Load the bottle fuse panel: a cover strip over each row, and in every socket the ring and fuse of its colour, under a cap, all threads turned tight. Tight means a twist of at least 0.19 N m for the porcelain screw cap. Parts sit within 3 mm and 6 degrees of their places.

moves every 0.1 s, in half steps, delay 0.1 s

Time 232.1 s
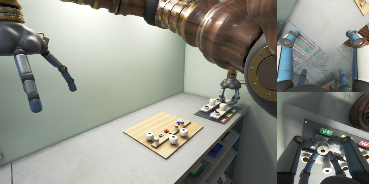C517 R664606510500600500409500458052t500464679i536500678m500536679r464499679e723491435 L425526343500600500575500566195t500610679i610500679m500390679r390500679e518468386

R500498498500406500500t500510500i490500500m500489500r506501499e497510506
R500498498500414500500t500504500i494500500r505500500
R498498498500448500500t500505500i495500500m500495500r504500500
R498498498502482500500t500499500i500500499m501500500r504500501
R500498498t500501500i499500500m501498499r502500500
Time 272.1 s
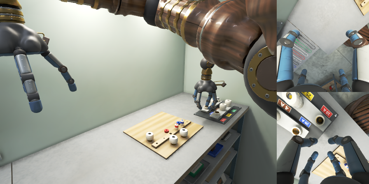C517 R599599472501600500423501437056t500462679i538500679m500537679r462500679e691484461 L425526343500600500575500566195t500610679i610500679m500390679r390500679e519468386

R418498407498470502500e421514540
R418498405498470500500e409516541
R418500405500470500500e399518540
R418498407500468502500e396518533
R421498412498470502500e395518529
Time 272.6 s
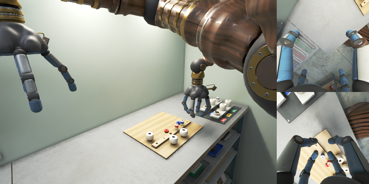C517 R576599447501600501444501417056t500462679i538500679m500537679r462500679e665487471 L425526343500600500575500566195t500610679i610500679m500390679r390500679e519468386

R430498419498470500500e400518524
R440500431500472500500e406516514
R454506444500476502500e427518508
R464510456500480502500
R477512469498486500500
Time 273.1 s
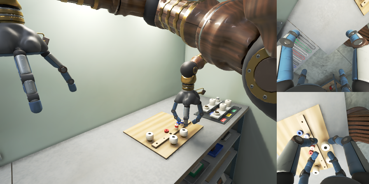C517 R559600428501600500468501405056t500462679i538500679m500537679r462500679e642491475 L425526343500600500575500566195t500610679i610500679m500390679r390500679e519468386

R487512481498492500500
R494508491500496502500
hold
hold
hold
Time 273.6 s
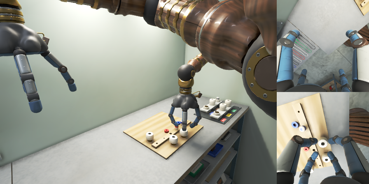C517 R556602425500600500473500404056t500462679i538500679m500537679r462500679e639493476 L425526343500600500575500566195t500610679i610500679m500390679r390500679e519468386

R500506498
R498514498
R499526496
R501534496
R500532498
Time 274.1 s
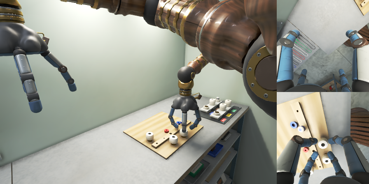C517 R556607425500600500473500404056t500462679i538500679m500537679r462500679e638497476 L425526343500600500575500566195t500610679i610500679m500390679r390500679e519468386

R500526498e490518500
R500518498e492508500
R500508498
R500502498
hold
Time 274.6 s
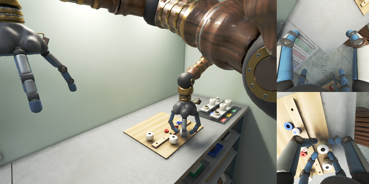C517 R556612425500600500473500404056t500462679i538500679m500537679r462500679e636500476 L425526343500600500575500566195t500610679i610500679m500390679r390500679e519468386

hold
Rt500503500i497500500m500496500r503500500
Rt500508500i492500500m500491500r509500500
Rt500509500i491500500
Rt500504499i494500498m500493498r506500498
Rt500501500i498500500m500497499r502500500
